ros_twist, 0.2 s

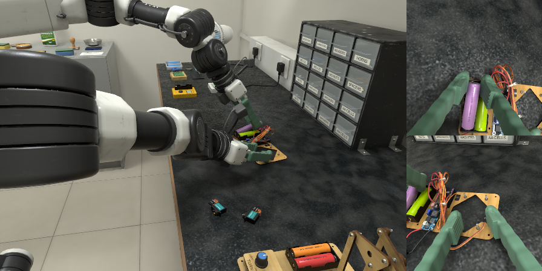R 850 122 24, 78 43 -46, 48 -88 0, 34. L 884 262 41, 56 -2 -83, 15 -98 13, 16. Camera 592 -479 421, 16 86 -48, 98 -18 0

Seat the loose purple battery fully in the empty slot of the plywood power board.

right_twist: {linear: {x: 0.000, y: 0.000, z: 0.000}, angular: {x: 0.00, y: 0.00, z: 0.00}}
right_gripper: {position: 0.034}
left_twist: {linear: {x: -0.001, y: 0.003, z: -0.011}, angular: {x: -0.05, y: 0.18, z: 0.00}}
left_gripper: {position: 0.000}
